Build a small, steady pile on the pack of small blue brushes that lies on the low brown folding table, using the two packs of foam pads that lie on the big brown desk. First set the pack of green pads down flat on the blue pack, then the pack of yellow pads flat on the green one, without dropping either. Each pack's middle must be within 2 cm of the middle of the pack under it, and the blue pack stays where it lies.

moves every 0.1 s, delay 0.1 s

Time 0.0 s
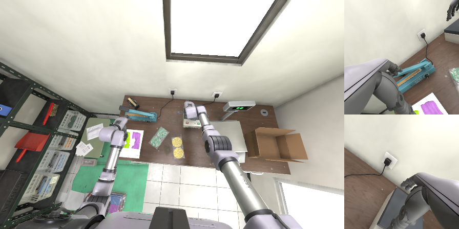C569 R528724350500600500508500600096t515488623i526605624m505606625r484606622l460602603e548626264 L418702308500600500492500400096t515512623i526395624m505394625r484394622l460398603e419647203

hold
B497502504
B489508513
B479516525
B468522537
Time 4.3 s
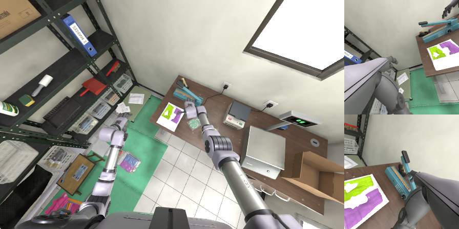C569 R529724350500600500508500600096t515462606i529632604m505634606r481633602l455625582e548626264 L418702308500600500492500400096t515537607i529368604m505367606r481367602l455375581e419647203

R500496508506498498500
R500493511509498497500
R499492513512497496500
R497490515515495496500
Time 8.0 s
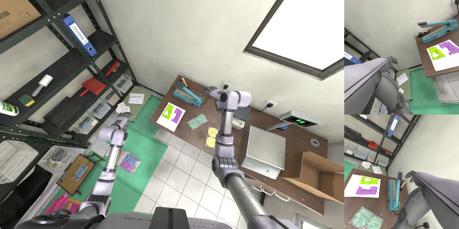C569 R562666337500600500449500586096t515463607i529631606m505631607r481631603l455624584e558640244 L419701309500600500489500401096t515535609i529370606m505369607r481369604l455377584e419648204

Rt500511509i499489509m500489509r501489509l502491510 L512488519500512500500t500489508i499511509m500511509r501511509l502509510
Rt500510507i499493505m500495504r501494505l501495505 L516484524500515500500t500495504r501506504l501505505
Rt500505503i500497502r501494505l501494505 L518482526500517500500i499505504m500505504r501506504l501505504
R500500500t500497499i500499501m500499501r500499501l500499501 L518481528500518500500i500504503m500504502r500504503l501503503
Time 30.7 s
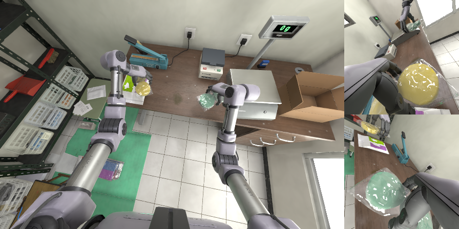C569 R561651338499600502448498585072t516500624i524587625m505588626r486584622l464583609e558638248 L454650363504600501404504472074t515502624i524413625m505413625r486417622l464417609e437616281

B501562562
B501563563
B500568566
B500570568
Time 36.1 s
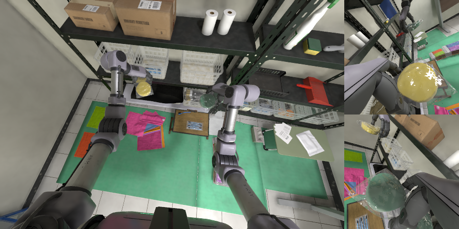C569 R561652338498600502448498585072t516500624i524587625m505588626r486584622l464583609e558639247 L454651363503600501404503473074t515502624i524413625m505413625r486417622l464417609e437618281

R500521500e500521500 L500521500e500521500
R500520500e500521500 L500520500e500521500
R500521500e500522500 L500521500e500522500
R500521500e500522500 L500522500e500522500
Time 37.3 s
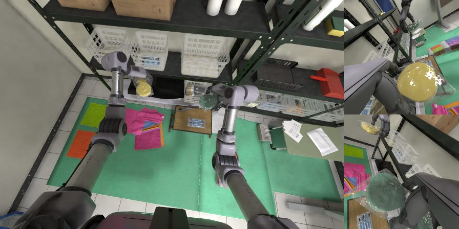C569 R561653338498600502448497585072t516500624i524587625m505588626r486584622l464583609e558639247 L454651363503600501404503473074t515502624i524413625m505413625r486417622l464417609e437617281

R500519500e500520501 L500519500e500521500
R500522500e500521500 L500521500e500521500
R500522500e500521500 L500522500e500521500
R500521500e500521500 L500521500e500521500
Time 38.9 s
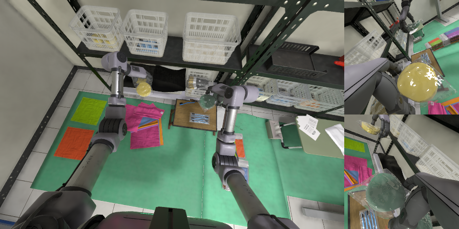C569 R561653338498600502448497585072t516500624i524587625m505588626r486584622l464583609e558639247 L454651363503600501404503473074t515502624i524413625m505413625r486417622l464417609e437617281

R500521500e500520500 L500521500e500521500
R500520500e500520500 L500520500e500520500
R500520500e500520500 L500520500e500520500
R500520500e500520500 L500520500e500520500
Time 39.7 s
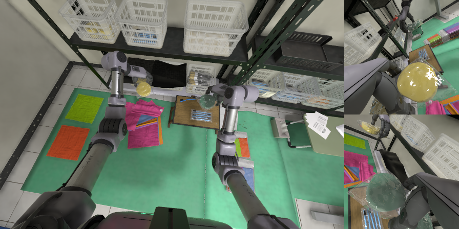C569 R561653338498600502448497585072t516500624i524587625m505588626r486583622l464583609e558638247 L454651363503600501404503473074t515502624i524413625m505413625r486417622l464417609e437617281

R500511501e500514502 L500510501e500514501
R500508501e500508501 L500507501e500508500
R500505501e500504500 L500505500e500504500
L500503500
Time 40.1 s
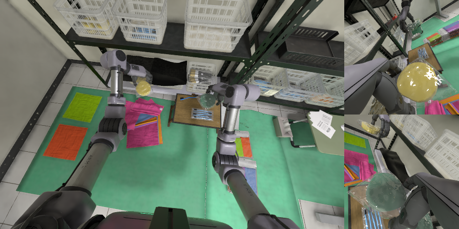C569 R561651338498600502448497585072t516500624i524587625m505588626r486583622l464583609e558638248 L454649363503600501404503473074t515502624i524413625m505413625r486417622l464417609e437616281

L500501500
hold
hold
hold
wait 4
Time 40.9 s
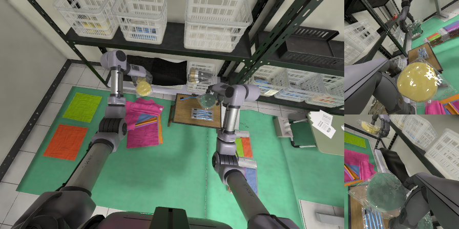C569 R561651338498600502448497585072t516500624i524587625m505588626r486583622l464583609e558638248 L454650363503600501404503473074t515502624i524413625m505413625r486417622l464417609e437616281

hold
hold
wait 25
R500508500500502500500 L499502499500497500500
R501518501500505500500 L498504499500493500500
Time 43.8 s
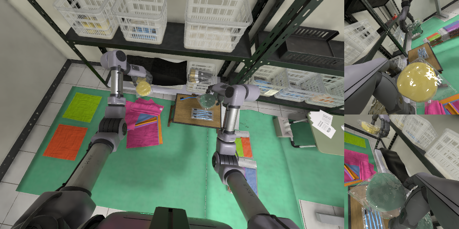C569 R561651338498600502448497586072t516500624i524587625m505588626r486583622l464583609e558638247 L454650363503600501404503473074t515502624i524413625m505413625r486417622l464417609e437617280

R501529501500510499500 L497507498500488500500
R501537501500514498500 L496508497500485500500
R500540502501516498500 L496510497499483500500
R500540502501518498500 L496510498499482500500
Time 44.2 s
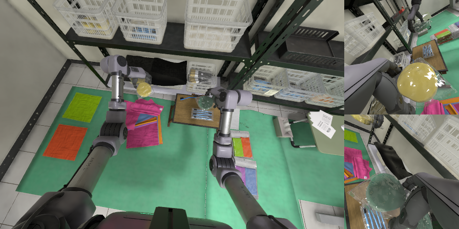C569 R561665339500600502463498593072t516501624i524587625m505588626r486583622l464583609e552642242 L453653362503600501411503455074t515502624i524413625m505413625r486417622l464417609e437623275

R501538503501519498500 L496509498500482500500
R501537503501519498500 L496509498500483501500
R501539503501519498500 L497510498500483501500
R501542503500519498500 L497510498500483500500
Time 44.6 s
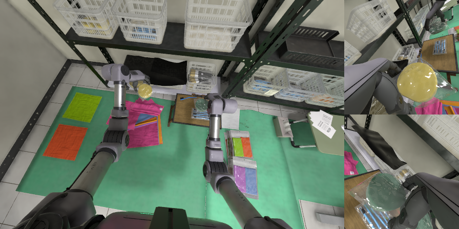C569 R562681340503600502490498599072t516501624i524587625m505588626r486583622l464583609e545643237 L451657361502600501426502433074t515502624i524413625m505413625r486417622l464417609e438630269

R501546503500517498500 L496510497500483500500
R501551503501514498500 L496509498500482500500
R501552502501508499500 L497509498500483500500
R501550502 L497510498499483501500
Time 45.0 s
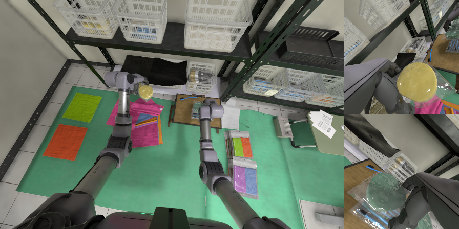C569 R562701341505600501512498599072t516501624i524587625m505588626r486584622l464583609e544643238 L449661360502600501446502416074t515502624i524413625m505413625r486417622l464417609e441634263

R501540501 L496510498499482501500
R501529501 L497509498500482500500
R500520500 L496510498500482500500
R500513500t499503501i500498501r500498500 L496510498500483501500
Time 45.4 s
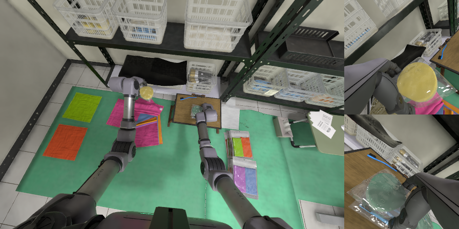C569 R562716341505600501513498599072t516501624i524587625m505588626r486584622l464583609e545641242 L448664359501600501467501406074t515502624i524413625m505413625r486417622l464417609e444637259

R500507499t499497500i500505500m500506499r499506500l499506499 L496510498500483501500
Rt499487498i502517498m500518498r498516499l497515496 L496510498499483500500
Rt500487496i502524494m500522496r498525496l495523491 L496510498499482500500
R500500501t500485494i502521494m500519496l497515494 L496509498500483501500
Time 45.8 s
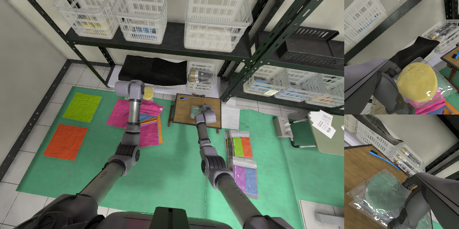C569 R562720341505600502513498599085t516494624i525594625m505595625r485591622l463589608e546641243 L446669358501600500492500400074t515502624i524413625m505413625r486417622l464417609e448638256

Rt500488495i501513495m500511497r498518495l498511494 L496510497500483501500
Rt500494498i500504499r499508498l499506496 L497509498500484500500
Rt500499500 L497507498500487500500
Ri500498501 L498504499500491501500
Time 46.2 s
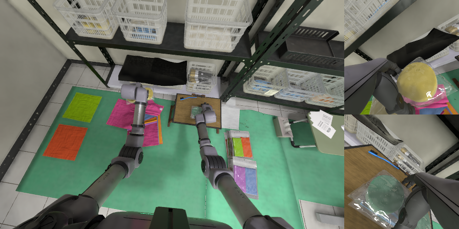C569 R562720341505600502513498599096t515478618i527615619m505614621r483615617l459607600e546640243 L444673357501600500518500402074t515502624i524413625m505413625r486417622l464417609e452639254

Rr500499500 L499502500500495501500
hold
hold
R500494500500501500500 L500500500
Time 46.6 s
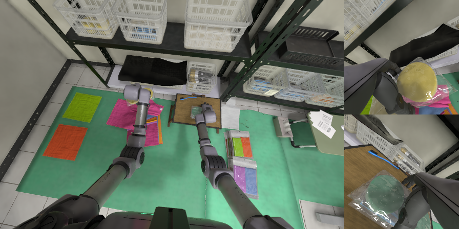C569 R562720341505600502513498599096t515480618i527613620m505614621r483614617l459609598e546640243 L444674357500600500526500404074t515502624i524413625m505413625r486417622l464417609e454639254

R500488500
R499483501
R499478500
R500466500
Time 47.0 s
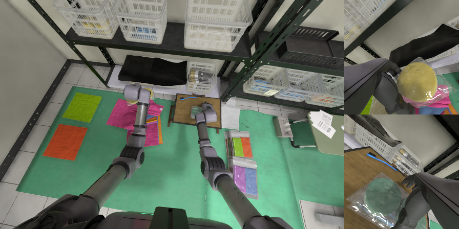C569 R562715341505600502514498599096t515480618i527613620m505614621r483614617l459609598e545641242 L444674357500600500526500404074t515502624i524413625m505413625r486417622l464417609e454639254

R500457501499500502500
R500454501499500503500
R501456501499500503500
R501466500499500503500
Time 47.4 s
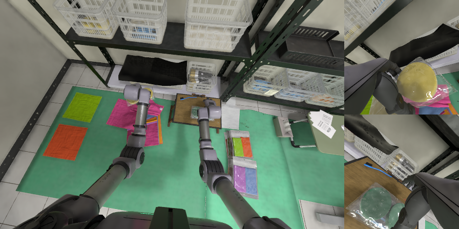C569 R562699342503600501514498599096t515480619i527613620m505614621r483614617l459609598e543643238 L444674357500600500526500403074t515502624i524413625m505413625r486417622l464417609e454639254

R500478500
R500490500
hold
R500499500
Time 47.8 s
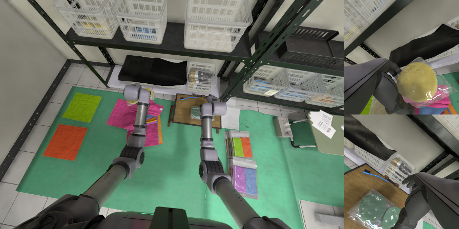C569 R562688341501600500514499599096t515480619i527613620m505614621r483614617l459609598e543643238 L444674357500600500526500403074t515502624i524413625m505413625r486417622l464417609e454639254

hold
hold
B500498498
B498490489
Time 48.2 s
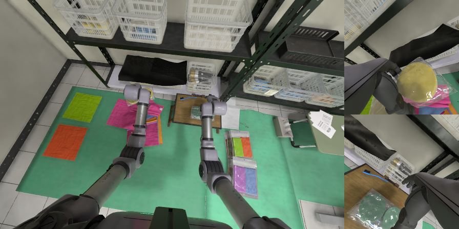C569 R562688341501600500514499599096t515480619i527613620m505614621r483614617l459609598e543643238 L444674357500600500526500403074t515502624i524413625m505413625r486417622l464417609e454639254

B496478475
B493465459
B490452445
B488444436
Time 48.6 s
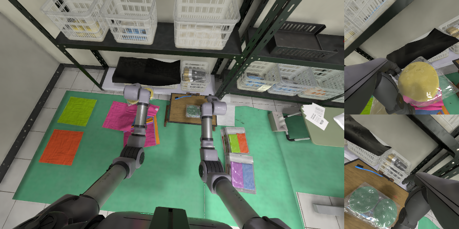C569 R561688342500600500514500599096t515480619i527613620m505614621r483614617l459609598e545643238 L443674357499600500526501403074t515502624i524413625m505413625r486417622l464417609e455639253

B488441432
B487440430
B487443433
B489451442
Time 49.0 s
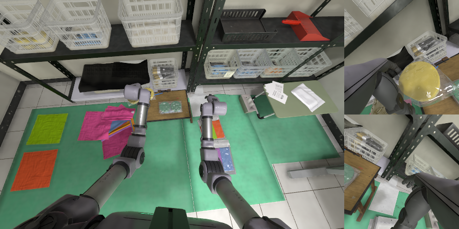C569 R563688342501600501514499599096t515480619i527613620m505614621r483614617l459609598e543643238 L444674357500600500526500403074t515502624i524413625m505413625r486417622l464417609e453639253

R497501499 B491460453
B494472467
B497486483
hold
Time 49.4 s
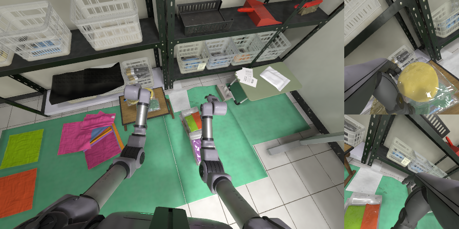C569 R563688341501600500514500599096t515480619i527613620m505614621r483614617l459609598e542643239 L445675357500600500526500404074t515502624i524413625m505413625r486417622l464417609e453639254

hold
hold
hold
hold
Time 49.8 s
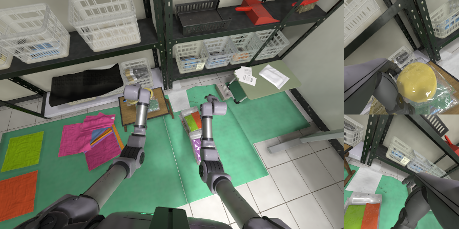C569 R562688342500600500514500599096t515480619i527613620m505614621r483614617l459609598e544643238 L443674357499600500526501404074t515502624i524413625m505413625r486417622l464417609e454639254

hold
hold
Lt500495500
hold
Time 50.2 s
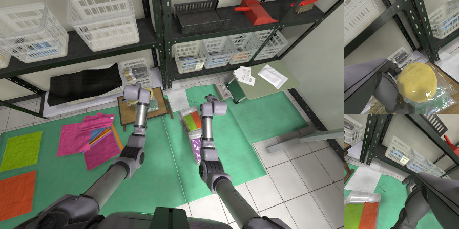C569 R562688342501600500514500599096t515480619i527613620m505614621r483614617l459609598e543643239 L444674357500600500526500403074t515502624i524413625m505413625r486417622l464417609e453639254

hold
hold
hold
hold
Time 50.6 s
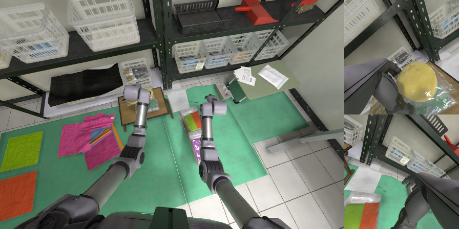C569 R562688342501600500514500599096t515480619i527613620m505614621r483614617l459609598e543643238 L444674357500600500526500403073t516501624i524413625m505413625r486417622l464417609e453639254

hold
hold
hold
L501507500
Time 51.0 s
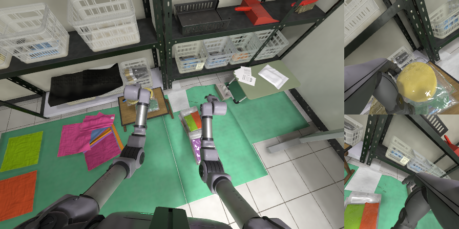C569 R562688342501600500514500599096t515480619i527613620m505614621r483614617l459609598e543643238 L444674357500600500526500403073t516501624i524413625m505413625r486417622l464417609e454639254

L501516501
L500528501501500500500
L500537502
L501545501
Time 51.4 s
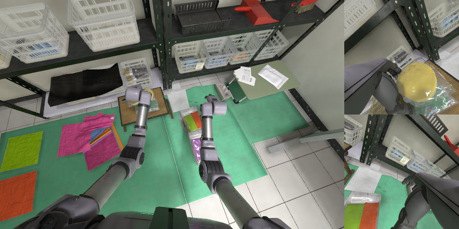C569 R562688342501600500514499599096t515480619i527613620m505614621r483614617l459609598e543643238 L444683358500600501526501403073t516501624i524413625m505413625r486417622l464417609e453640253

L501548501501501500500
L501547501
L501541501501500500500
L500531501
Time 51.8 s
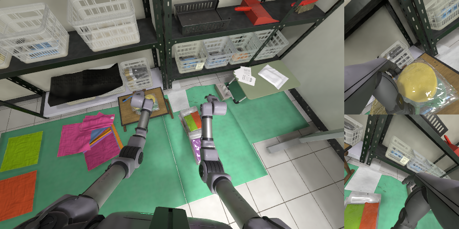C569 R562688342501600500514499599096t515480619i527613620m505614621r483614617l459609598e543643238 L444701358500600501525501403073t516501624i524413625m505413625r486417622l464417609e452639254

L500523500
L500516500501500500500
L500511500i500501500m500499500
L500506500t499502500i501495500m500493500r499494500l499494499
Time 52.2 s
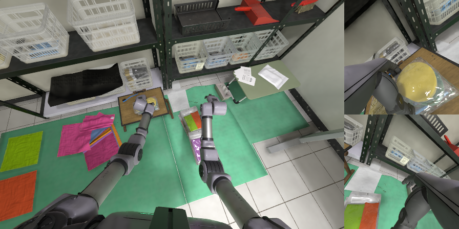C569 R562688342501600500514499599096t515480619i527613620m505614621r483614617l459609598e543643238 L444712359500600502525502403073t516501624i524413625m505413625r486417622l464417609e451637257

Lt499512498i502483498m500482498r498481498l496482495
Lt500516496i502476495m500475496r498476496l496481493
Lt500513495i502479494m500480495r498477495l496481491
Lt500512495m500489497r498483495
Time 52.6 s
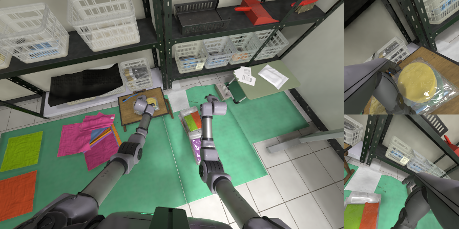C569 R562688342501600500514500599096t515480619i527613620m505614621r483614617l459609598e543643238 L444713359500600503525503403096t515514621i526393622m505392623r484396620l461400604e451637258

Lt500505497i500496498r499492498
Lt500502499r500499500
Li500501501l500499499
hold
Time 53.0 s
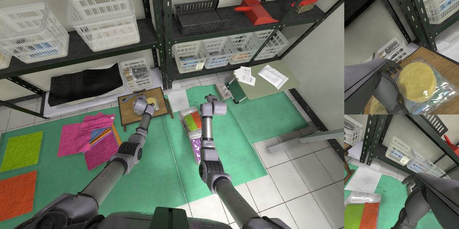C569 R562688342501600500514500599096t515480619i527613620m505614621r483614617l459609598e543643238 L444713359500600503525503403096t515521618i527386619m505386621r483385617l459391599e451637258

hold
Li500501500
Ll500498499
hold
hold
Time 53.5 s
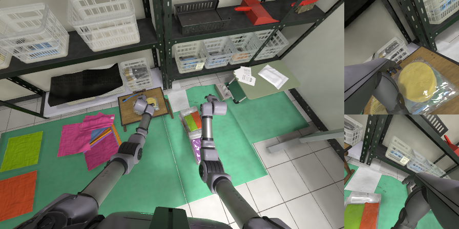C569 R562688342501600500514500599096t515480619i527613620m505614621r483614617l459609598e543643238 L444713359500600503525503403096t515520618i527387620m505386621r483386617l459392599e451637258

L499495500l500499499
L499489500
L499483500
L500477500
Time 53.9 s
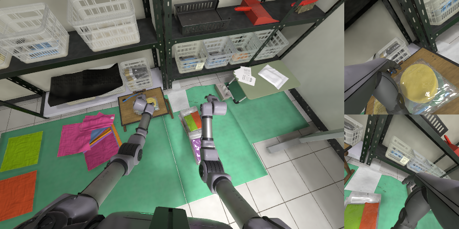C569 R562688342501600500514500599096t515480619i527613620m505614621r483614617l459609598e543643238 L444710359500600503525503403096t515520618i527387620m505386621r483386617l459391598e451637257

L500466501
L500458501499500500500
L500454501498500500500
L500457501498500500500
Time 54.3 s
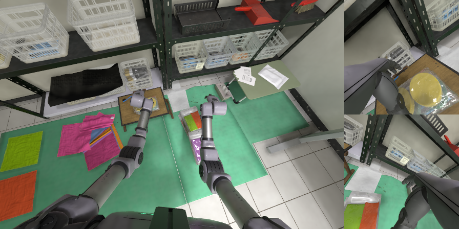C569 R562688342501600500514500599096t515480619i527613620m505614621r483614617l459609598e543643239 L444694359500600502525502403096t515520618i527387620m505386621r483386617l459391598e452639254

L500467500498500500500
L500477500
L501489500
hold
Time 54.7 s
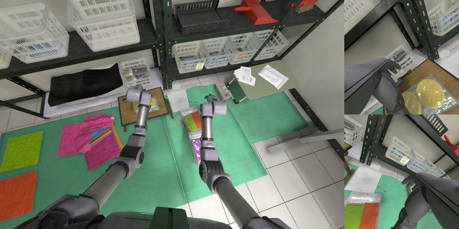C569 R562688342501600500514500599096t515480619i527613620m505614621r483614617l459609598e543643238 L444682359500600500526500403096t515520618i527387620m505386621r483386617l459391598e453639254

L500500500
hold
hold
hold
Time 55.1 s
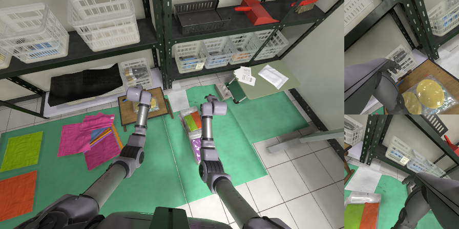C569 R562688342501600500514500599096t515480619i527613620m505614621r483614617l459609598e543643238 L444682359500600500526500403096t515520618i527387620m505386621r483386617l459391598e453639254

hold
hold
hold
hold
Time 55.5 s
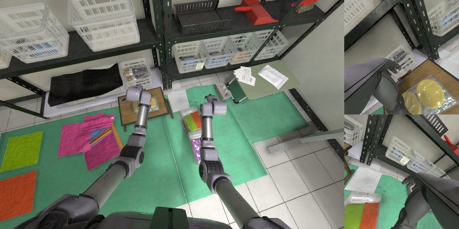C569 R562688342501600500514500599096t515480619i527613620m505614621r483614617l459609598e543643238 L444682359500600500526500403096t515520618i527387620m505386621r483386617l459391598e453639254

done
